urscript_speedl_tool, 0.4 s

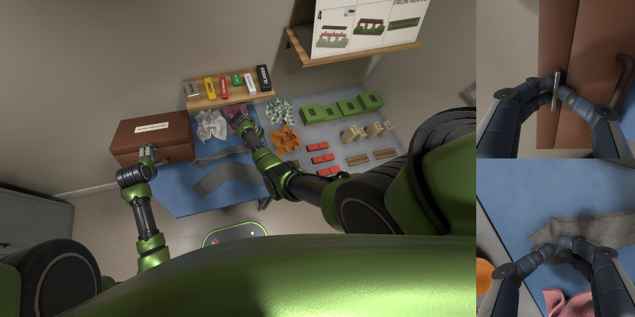R 80 918 490, 0 100 0, -100 0 -6, 4, tips 0 -11 144, 12 10 146, -12 10 146. L -371 743 374, -21 41 89, 9 91 -39, 0, tips 0 8 143, 12 -9 145, -12 -9 145. Base. Camera 939, 0 91 41, 100 0 0

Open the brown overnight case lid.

speedl(in_tool([0.000, 0.003, -0.001, 0.00, 0.00, 0.01]), a=5) # right
rq_move(209) # right
set_thumb([0.000, -0.007, 0.000]) # right
set_index([0.000, 0.012, 0.001]) # right
set_middle([0.000, 0.012, 0.001]) # right
speedl(in_tool([0.000, 0.000, 0.000, 0.00, 0.00, 0.00]), a=5) # left
rq_move(255) # left
set_thumb([0.000, 0.000, 0.000]) # left
set_index([0.000, 0.000, 0.000]) # left
set_middle([0.000, 0.000, 0.000]) # left
set_base([0.000, 0.000, 0.000])
